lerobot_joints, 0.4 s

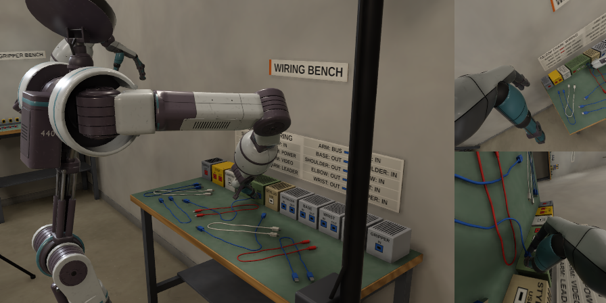R joints 98 22 -131 91 -18 -21 62, 758 51 52, 71 0 -70, 2 100 2, 3, tips 22 42 153, 24 74 155, 9 56 79. L joints 5 77 51 122 86 -102 22, 424 534 562, 0 0 -100, -100 0 0, 119, tips 21 14 152, 30 -130 154, 6 -130 154. Torso joints 557. Base. Camera -370 -1276 739, 58 77 -27, 80 -60 -2
{"right_j1.pos": 98.2, "right_j2.pos": 21.8, "right_j3.pos": -131.0, "right_j4.pos": 90.6, "right_j5.pos": -17.6, "right_j6.pos": -20.7, "right_j7.pos": 61.6, "right_grip.pos": 2, "right_thumb_x.pos": 21.9, "right_thumb_y.pos": 41.9, "right_thumb_z.pos": 153.2, "right_index_x.pos": 23.9, "right_index_y.pos": 74.0, "right_index_z.pos": 154.6, "right_middle_x.pos": 9.0, "right_middle_y.pos": 55.9, "right_middle_z.pos": 79.2, "left_j1.pos": 4.8, "left_j2.pos": 76.5, "left_j3.pos": 50.6, "left_j4.pos": 122.1, "left_j5.pos": 85.5, "left_j6.pos": -101.7, "left_j7.pos": 21.8, "left_grip.pos": 100, "left_thumb_x.pos": 21.4, "left_thumb_y.pos": 13.6, "left_thumb_z.pos": 151.9, "left_index_x.pos": 29.9, "left_index_y.pos": -129.6, "left_index_z.pos": 153.6, "left_middle_x.pos": 5.8, "left_middle_y.pos": -130.1, "left_middle_z.pos": 154.5, "t1.pos": 556.8, "forward.pos": 0.0, "left.pos": 0.0, "turn_left.pos": 0.0}

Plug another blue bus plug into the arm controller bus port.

{"right_j1.pos": 98.1, "right_j2.pos": 21.8, "right_j3.pos": -130.8, "right_j4.pos": 90.3, "right_j5.pos": -17.7, "right_j6.pos": -20.4, "right_j7.pos": 61.6, "right_grip.pos": 0, "right_thumb_x.pos": 21.9, "right_thumb_y.pos": 49.9, "right_thumb_z.pos": 151.3, "right_index_x.pos": 24.9, "right_index_y.pos": 66.0, "right_index_z.pos": 152.6, "right_middle_x.pos": 9.0, "right_middle_y.pos": 55.2, "right_middle_z.pos": 78.7, "left_j1.pos": 4.7, "left_j2.pos": 76.5, "left_j3.pos": 50.5, "left_j4.pos": 122.1, "left_j5.pos": 85.5, "left_j6.pos": -101.7, "left_j7.pos": 21.8, "left_grip.pos": 100, "left_thumb_x.pos": 21.4, "left_thumb_y.pos": 13.6, "left_thumb_z.pos": 151.9, "left_index_x.pos": 29.9, "left_index_y.pos": -129.6, "left_index_z.pos": 153.6, "left_middle_x.pos": 5.8, "left_middle_y.pos": -130.1, "left_middle_z.pos": 154.5, "t1.pos": 556.9, "forward.pos": 0.0, "left.pos": 0.0, "turn_left.pos": 0.0}
